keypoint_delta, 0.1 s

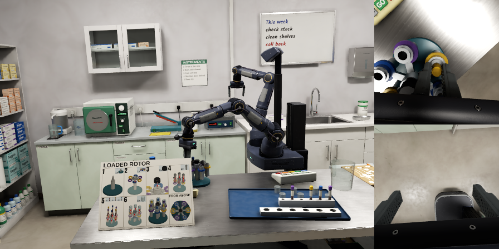R 411 268 2613, -1 96 28, 100 0 7, 110. L -26 547 1725, -8 99 -6, -63 0 78, 15. Base. Camera 690, -1 19 98, 100 4 0

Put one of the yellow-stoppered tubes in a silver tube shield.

R500500500500500500500500500 L500501500491499512510499488 B500500500
